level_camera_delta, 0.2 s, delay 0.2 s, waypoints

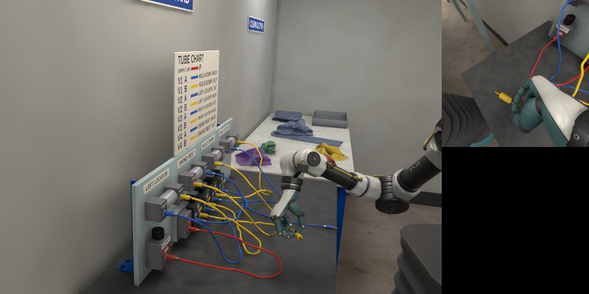R 235 537 1009, 47 80 -38, -88 39 -27, 0, tips 17 38 106, 19 52 107, 7 45 62, -10 43 56, -22 42 51. Base. Camera 1510, 1 26 96, 100 -3 0

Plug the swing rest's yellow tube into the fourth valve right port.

R471437556504537482500t505524482i505479482m500500500r500500500l501499501 B500500500
